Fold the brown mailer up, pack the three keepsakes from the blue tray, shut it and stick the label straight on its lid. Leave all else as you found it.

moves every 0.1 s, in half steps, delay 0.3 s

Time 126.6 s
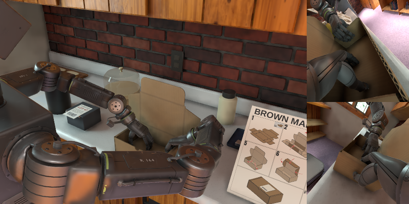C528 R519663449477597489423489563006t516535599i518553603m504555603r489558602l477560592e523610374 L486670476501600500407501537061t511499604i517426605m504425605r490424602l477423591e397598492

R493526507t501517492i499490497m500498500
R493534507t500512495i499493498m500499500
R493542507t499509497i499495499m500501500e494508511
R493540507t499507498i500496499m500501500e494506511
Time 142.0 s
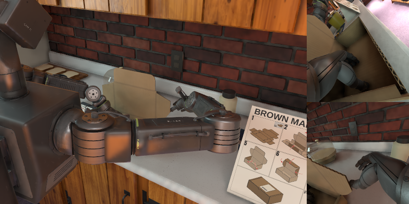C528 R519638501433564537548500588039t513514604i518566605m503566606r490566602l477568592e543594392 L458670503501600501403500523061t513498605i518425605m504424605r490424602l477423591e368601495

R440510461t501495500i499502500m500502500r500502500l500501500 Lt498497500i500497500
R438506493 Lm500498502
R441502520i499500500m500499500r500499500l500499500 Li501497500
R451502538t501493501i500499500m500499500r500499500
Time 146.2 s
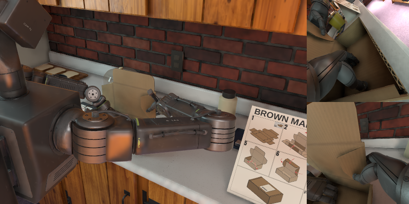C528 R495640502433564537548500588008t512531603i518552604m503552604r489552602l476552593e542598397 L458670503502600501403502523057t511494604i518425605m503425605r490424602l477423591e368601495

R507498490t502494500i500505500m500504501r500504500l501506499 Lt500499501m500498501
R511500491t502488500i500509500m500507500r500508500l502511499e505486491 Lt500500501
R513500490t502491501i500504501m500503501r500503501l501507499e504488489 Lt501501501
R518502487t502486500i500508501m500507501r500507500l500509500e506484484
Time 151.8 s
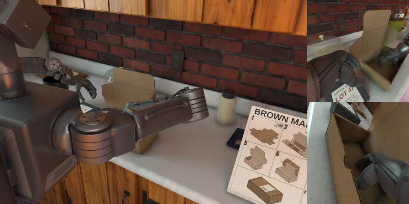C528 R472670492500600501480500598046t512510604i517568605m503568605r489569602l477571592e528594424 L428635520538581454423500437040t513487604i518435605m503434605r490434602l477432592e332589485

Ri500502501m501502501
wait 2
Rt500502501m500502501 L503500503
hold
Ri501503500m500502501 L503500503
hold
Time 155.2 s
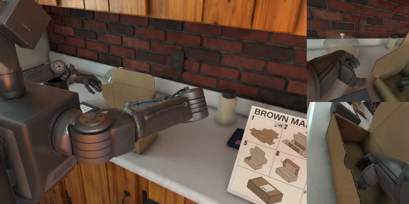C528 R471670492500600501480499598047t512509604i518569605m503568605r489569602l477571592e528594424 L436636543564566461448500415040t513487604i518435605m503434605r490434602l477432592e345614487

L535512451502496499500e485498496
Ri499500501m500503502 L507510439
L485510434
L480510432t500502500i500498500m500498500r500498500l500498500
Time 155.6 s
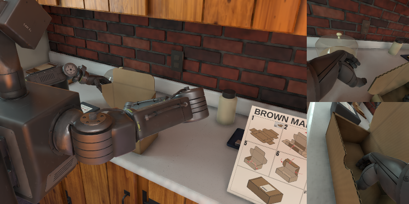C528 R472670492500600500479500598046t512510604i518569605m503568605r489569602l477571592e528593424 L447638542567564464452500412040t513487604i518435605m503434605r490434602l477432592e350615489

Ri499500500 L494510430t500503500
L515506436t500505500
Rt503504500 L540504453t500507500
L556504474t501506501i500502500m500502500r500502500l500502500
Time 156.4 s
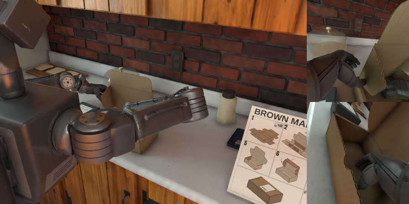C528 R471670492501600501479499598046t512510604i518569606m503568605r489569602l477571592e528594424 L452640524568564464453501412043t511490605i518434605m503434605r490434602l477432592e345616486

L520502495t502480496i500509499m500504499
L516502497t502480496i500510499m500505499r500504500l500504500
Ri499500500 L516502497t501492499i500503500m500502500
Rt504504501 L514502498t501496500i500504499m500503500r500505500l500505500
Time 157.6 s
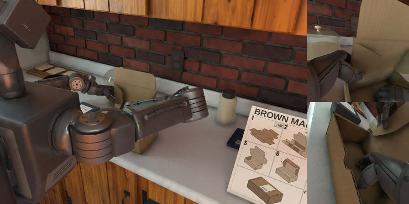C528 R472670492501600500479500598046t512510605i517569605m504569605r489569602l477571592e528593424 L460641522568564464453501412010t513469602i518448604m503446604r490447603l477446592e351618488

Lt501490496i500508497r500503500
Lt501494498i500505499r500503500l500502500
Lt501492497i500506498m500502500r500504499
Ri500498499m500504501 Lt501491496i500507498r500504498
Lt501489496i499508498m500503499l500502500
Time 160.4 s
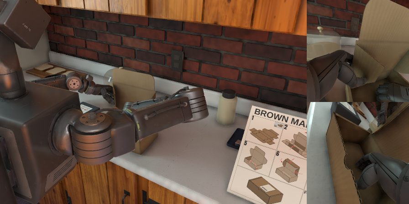C528 R471670492501600500479500598048t512510605i518572605m503569605r489569602l477571592e528593424 L457639521568564464453501412038t513488604i518438605m504438606r490437602l477435592e347617487

Rm499503501 L461492531506510499500t499493500r500502500
Ri500498500 L474482525514520498500t499493500
Ri500498500 L488474517522530496500i500502500
L495466509527532496500t500489499i500506499m500504499
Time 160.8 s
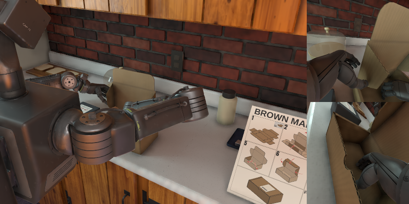C528 R471670492501600500479500598047t512510605i518570605m503568605r489569602l477571592e528593424 L449639525568564464452501412044t514491604i518435605m504434605r490434602l477433592e342614485

Ri500497500m500504502 L500448504531528497500t500497500i500501500m500501500
Rt505505500 L501428502535518495500t500491499i500504500m500503500r500502500l500502500
L503406501538508496500t500502501i500499501m500500501
L506396499538498496500
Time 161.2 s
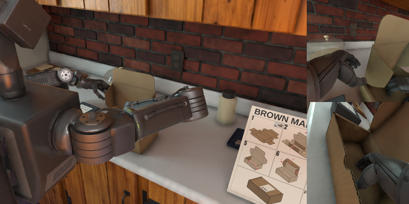C528 R471670492501600500479500598047t512510605i518570605m503568605r489569602l477571592e528593424 L446634528562568462438513423031t513482604i518439605m504438605r490436602l477434592e343614486

Ri500497500 L514402496531482497500
L520418491523468498500
Ri500496500 L525428488519460498500
L532438488516460497500t500499500i500501500m500501500r500503500l500503500
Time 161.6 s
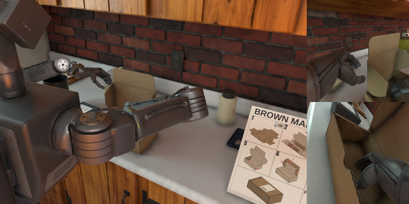C528 R472670492501600500479500598047t513510605i518569605m503568605r489569602l477571592e528593424 L447618529563574476436532430031t513482605i518439606m504438606r490438602l476436592e341608487

Rt504505499 L546454481511470495500t500494499i500504499m500502499
Ri499497500 L560476472t500497500i500503500m500503500r500502500l500502500e550506519
L570492466t500496499i500503499m500502499r500503500l500504500
Ri499497500m499505501 L574498464t500490497i500506499m500504499r500506500l501507500
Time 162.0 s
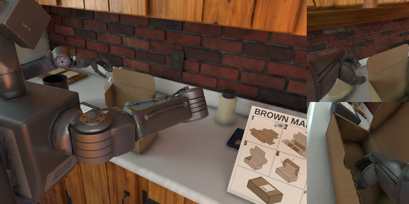C528 R472670492501600500479500598046t513510605i518569605m504569605r489569602l477571592e528593424 L451606527566575499453541422031t513482605i518439606m504439606r490439602l476437592e344606489

L568500466t500496500i500504500m500505500r500505500l501505500
Rt504506501 L557502471r500505500l500505500
L536502482t500501502i500503501m500504501r500505500l500505500
Lt500498500i500504500m500505500r500505500l500505500
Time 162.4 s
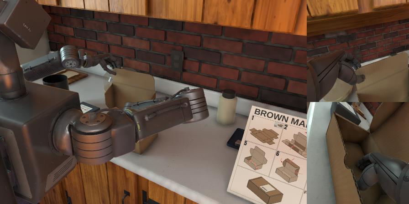C528 R472670492500600501479499598047t513509604i518569605m503568605r489569602l477571592e528594424 L462603522567574503457542420021t513476604i518444605m504442605r490443602l476441592e352607491

L504502498t500496500i500505500m500505500r500505500l500506500
Ri500496500 Lt500495500i500506500m500506500r500505500l500506500
Rm500504502 Li500505500m500505500r500505500l500506500
Lt500496500i500506500m500506500r500505500l500505500
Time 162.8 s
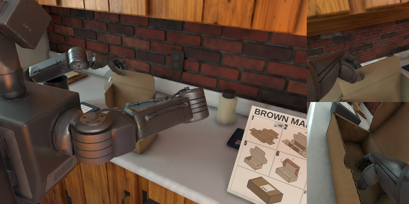C528 R472670492500600501479499598046t513510604i518569605m503569605r489569602l477571592e528593424 L469603518567574503457542420013t513473604i518449605m504448605r490450602l477449592e359608493

Lt500495500i500506500m500506500r500504500
Ri499496500 Lt500494498i500504498m500501499r500504500l500503500
Lt501485494i499509496m500502498
Ri499496500 Lt503475488i499513493m500503497
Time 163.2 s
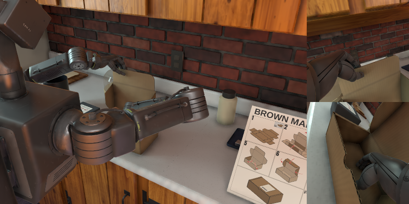C528 R472670492500600501479499598046t513510604i518569605m504569605r489569602l477571592e528593424 L469603518567574503457542420003t513470605i518454606m504455606r490456602l476455592e359608493

Rm499504502 Lt503475488i499514493m500505497
Rt504506501 L499500498502500499500i498516492m500506497r500502500l501501500
L489502476511500495500
Ri500497500 L477506455521500488500
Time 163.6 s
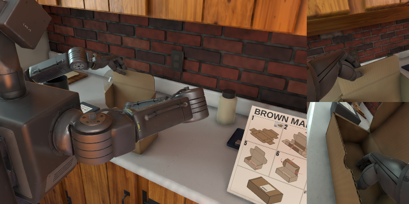C528 R472670492500600501479499598046t513510604i517568605m504569605r489569602l477571592e528594424 L469604518567574503457542420000t514466604i519454606m504457604r490459602l476458592e359608493

Ri500498500 L471510445528500485500r501504498
Rt504506500 L471514445532500483500
Ri500499500 L477520455536500482500e463552468
Ri501500500 L482524466537500481500e468560464
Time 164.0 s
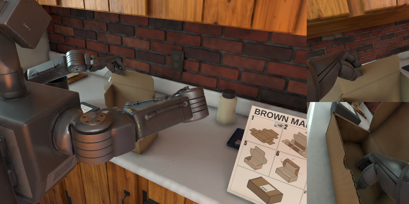C528 R472670492500600500479500598045t513510605i517567605m503568605r489569602l477571592e528593424 L467604515569572507459548423000t515466604i521455605m503457604r489460603l477458592e356611491

L490536478537502481500t500477489i495517492e476570456
Ri501501500 L495550489534500482500e484578450
Rt504504500m499503501 L509556516528500485500
Ri500501500 L524558542523500487500t500479489i496517493l500502499
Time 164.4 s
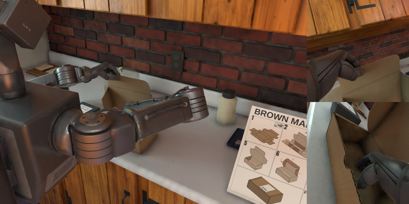C528 R472670492501600500479500598044t513511605i517567605m503570605r489569602l477571592e528593424 L462606506578558524466570437000t515466604i521454606m503457604r490460602l477459592e349623484

Rt505502500i500501500m500501501 L535560561519500489500
L537564567516498491500
Rt506500500i500501500m501499501 L535564561510498493500
Ri499502500 L530554550506498495500
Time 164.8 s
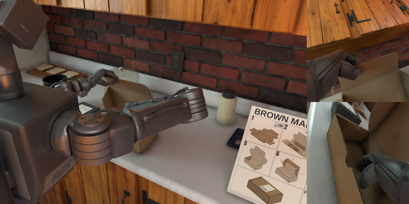C528 R471670491501600501480499598044t512513604i518568605m502572605r489569602l477571592e528594424 L463611507583544533474584453000t518460602i516451606m503453606r489455604l476455593e350634478

Rt505501500m500500501 L519540533503498497500i503512495m501508497r502511495
Ri499503500m500500501 L509526516497498497500i502514494m501509496
Ri499503500m500499501 L496508491489498501500
Rt505501501i499504500 L487494471482500504500
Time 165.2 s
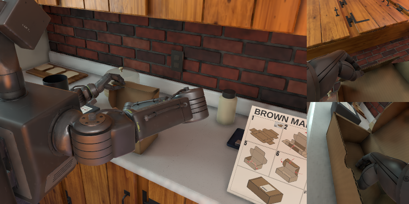C528 R472670491501600501479499598045t513511604i518567605m503570605r489569602l477571592e528594424 L468618516585537537478590462000t514467604i514456605m503453606r488451605l475453594e357643472

L482484464479500507500i494510495r502511495e460452532
L486480469479500507500e466446536
L489476476480500509500t502474487r501509496e476448533
Ri501502501 L490476483482500508500t502480491i500509496m500505497r501506498l502504499e482456528
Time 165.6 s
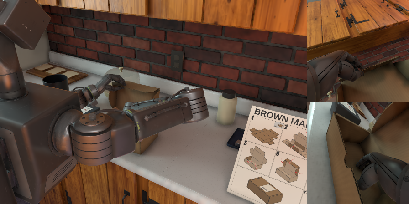C528 R472670492501600501479499598046t513510604i517568605m503569605r489569602l477571592e528594424 L466616513585538537478589460000t515468604i522459605m503453606r488452605l476453594e353640474

L492484488485500507500t501493498i502503499m500501500r500501500l502501500e489470518
Rm499499502 L495494494t501501500i503500500m500498500r500498501l501498500e495486509
Lt500502500i501500499m500498500r500497500l501497500e498496501
L499500498t500503500i501499500m500497500r500496500l501497500
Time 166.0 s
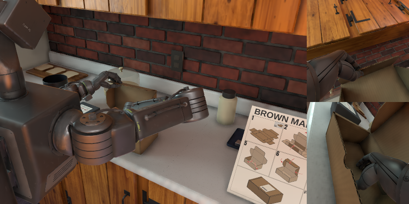C528 R472670492501600501479500598046t513510604i517569605m504569605r489569602l477571592e528594424 L464612508583545533473584452000t514467604i516457605m503455605r489454604l475455593e349632479

Rt504502501m499500501 Lt500503500i500498500m500497500r500496500l500496500
L498498496t500503500i500498500m500497500r500496500l500496500
Ri501502500 L494490487t499508500i500490499m500492500r501492499l501492499
L487482475t499512500i500483499m500488500r501488499l501486499
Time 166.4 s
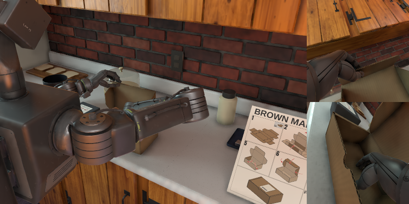C528 R472670492500600501479499598046t513510604i517568606m504568606r489569602l477571592e528594424 L463611508582547532473582450004t514470604i518455605m503452606r489451604l476452593e349631479

L483478468t499509501i500486500m500490500r501492498l500489499
Ri501502500 L483478468t499505500i500493500l500494499
Rt503503500 L490484478i500500501l500498499
hold
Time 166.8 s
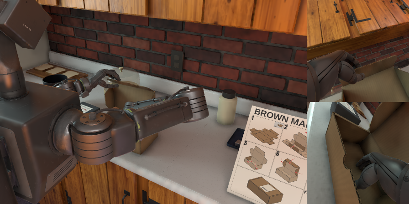C528 R472670492500600500479500598046t513510605i517569606m504568605r489569602l477571592e528593424 L462609505582547532473582450025t513479604i518442605m503442606r489441603l477441593e347630479

hold
Rm499501501
Ri501501499
hold
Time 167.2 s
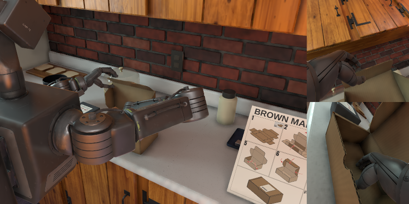C528 R472670492501600501479499598047t513510605i518569606m504568605r489569602l477571592e528593424 L460607501582547532473582450030t513482604i518439606m503439606r490439602l477437591e346629479

Ri501500500
R503522497i500499500m499501501 L494500501t500502501i500498500m500498500r500498500l500499500
R503502497i499498500 L463492501495500503500t500502501e458470499
R502478499i499498500 L428486502488498508500t500502500r500498500l500498500e422444494
R500446496 L412484510483496512500t500507500i500493500m500494500r500493500l500493500e407422490
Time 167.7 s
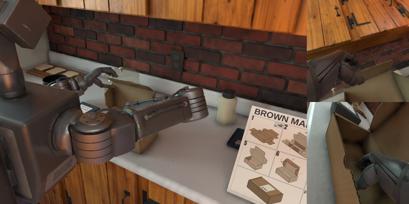C528 R472670492501600500479500598047t513510605i519570605m503568605r489569602l477571592e528593424 L460607501582547532473582450031t513482604i518439606m503439606r490439602l477437591e346629479

R499414487t499500500 L413490518482492519500t500510500i500490500m500490500r500490500l501492501
R501400473t497498499m501499499 L426500530483490525500t500509500
R505400463 L440510543482486533500
R516412444t498498500 L449514552481484535500l500498499
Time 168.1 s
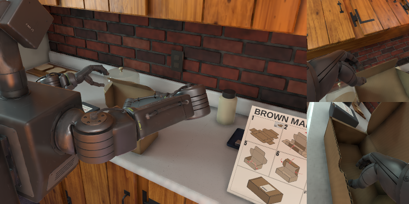C528 R472662492500600500480500598044t516512605i518568605m502570606r489569602l477571592e529588423 L446605503578555529469575442044t512489605i518432606m503432606r490432602l477430592e332618478

R528428426t499497500i500503500m500502500r500502500l500502500e539454427 L452516557480482538500
R542446410498502501500t500495500i500505500m500505500r500505500l500504500e542466410 L452516557480482538500
R559460407498508501500t500496500m500504500l500504500e546478393 L453516555481482540500
R587478421498522501500e542496386 L452516553482484537500
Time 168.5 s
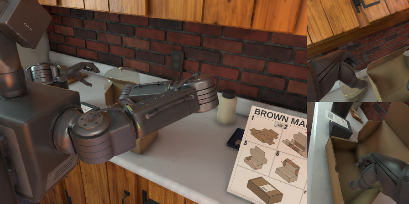C528 R474646483501600501480499598047t513509604i518569605m503569605r489569602l477571592e534579414 L436608512563573528461561431054t512494605i518428606m503427606r490427602l477426592e325606477

R614494437498536501500t500498500m500501500l500501500e536510382 L454516549484484536500
R633504454498544501500t500493500i500507500m500507500r500506500l500505498e529520386 L468512537488488526500
R641510466499546498500t500492500i500508500m500508500r500507500l500506498e520522396
R645516486497542495500t500494500r500506500l500505498
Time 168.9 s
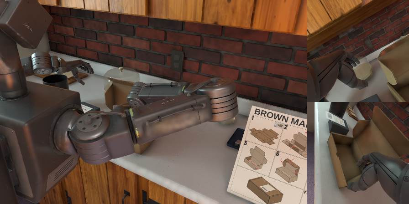C528 R488641469500600501491499600055t513506604i518573605m503573605r489574602l477575592e542577394 L426611522541588524456542421054t512494605i518428606m503427606r490427602l477425591e325600479

R647522503496540491500i500502500
R650526519497538488500
R651528527496536486500
R652528529496536486500e499502518 L499500498
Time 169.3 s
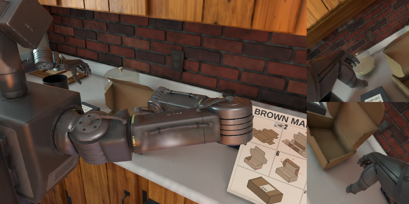C528 R513643466502600499517500599070t513498604i518581605m503580605r489581602l477581589e545581379 L424612525536591522456537418054t512494605i518428606m503427606r490427602l477425591e326600480

R648528531496534486500e498500534
R640526532496532486500e497500541
R628526534497526488500e495504551
R612526539499518489500e493508556
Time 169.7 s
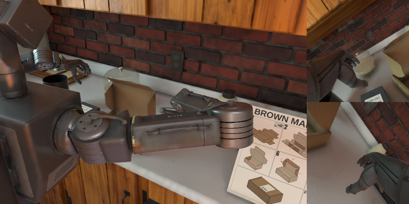C528 R540648471508600496538501592070t513498604i518580605m503581605r489581602l476581589e545582381 L424612525535591523456537418054t512494605i518428606m503427606r490427602l477425591e326600480

R599526543500512491500e490508560
R589526545500508491500
R584526545500506491500
R583524546500506491500
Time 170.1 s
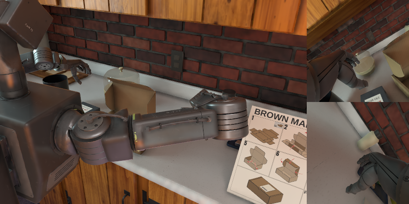C528 R561653478513599493549500587070t513498604i518580605m503581605r489581602l476581589e544583390 L424612525535591523456537418054t512494605i518428606m503427606r490427602l477425591e326600480

R583524546501506493500
R583524546501506493500
R579524543501504493500
R554516530
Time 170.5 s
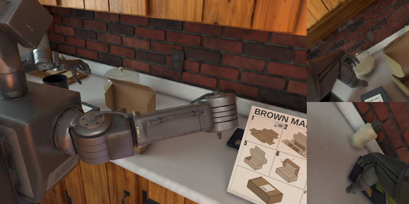C528 R576658487516598491553499585070t513498604i518580605m503581605r489581602l476581589e541587402 L424612525535591523456537418054t512494605i518428606m503427606r490427602l477425591e326600480

R526508512500502496500
hold
hold
hold
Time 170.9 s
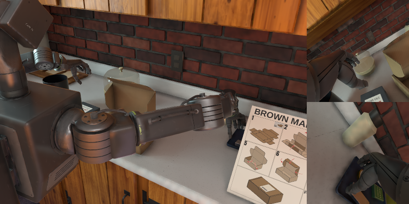C528 R587661493518598491554498584070t513498604i518580605m503581605r489581602l476581589e536594412 L424612525535591523456537418054t512494605i518428606m503427606r490427602l477425591e326600480

R499500498
hold
hold
hold
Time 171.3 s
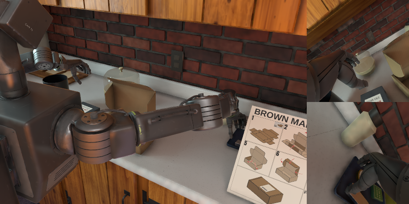C528 R587661493519598491555497584070t513498604i518580605m503581605r489581602l476581589e536594413 L424612525536591523456537418054t512494605i518428606m503427606r490427602l477425591e326600480

hold
R498496496 L497498497
R499496494 L496498495
hold
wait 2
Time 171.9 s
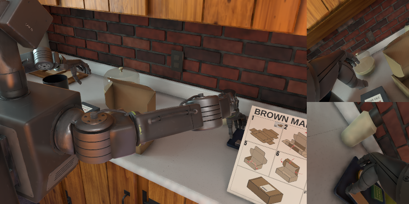C528 R587661493519598491555497584070t513498604i518580605m503581605r489581602l476581589e536594413 L424612525536591523456537418054t512494605i518428606m503427606r490427602l477425591e326599480

R501516497
R505534497
R505540497
R504532498
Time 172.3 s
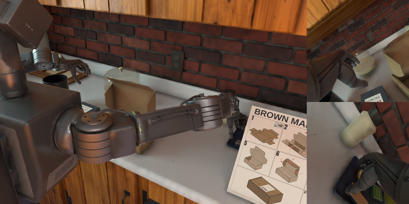C528 R587662492519598491555497584070t513498604i518580605m503581605r489581602l476581589e536594413 L424612524536591523456537418054t512494605i518428606m503427606r490427602l477425591e326599480

R501526497
R494520496
R480512496
R464504493e510478489
